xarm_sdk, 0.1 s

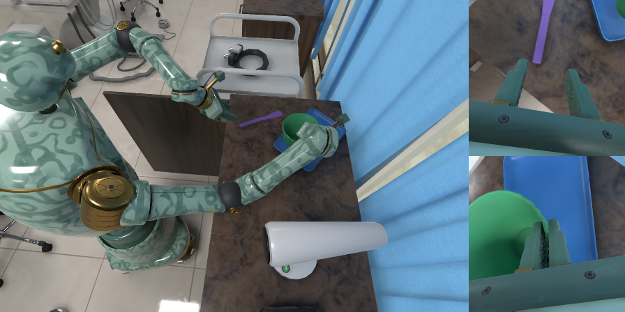R 688 -393 1011, 58 26 -77, 21 -96 -17, 6. L 535 -136 1023, 62 -20 -76, -30 -95 0, 46. Camera 199 -563 1653, 32 39 -86, 77 -64 0
right.set_servo_cartesian([688.4, -392.9, 1011.3, -167.9, -38.2, 4.9])
right.set_gripper_position(50)
left.set_servo_cartesian([535.4, -135.6, 1022.9, 179.8, -40.7, -17.4])
left.set_gripper_position(355)

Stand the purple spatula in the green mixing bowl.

right.set_servo_cartesian([694.2, -398.3, 993.5, -167.0, -38.0, 4.4])
right.set_gripper_position(0)
left.set_servo_cartesian([544.1, -135.7, 1009.3, 179.8, -40.7, -17.4])
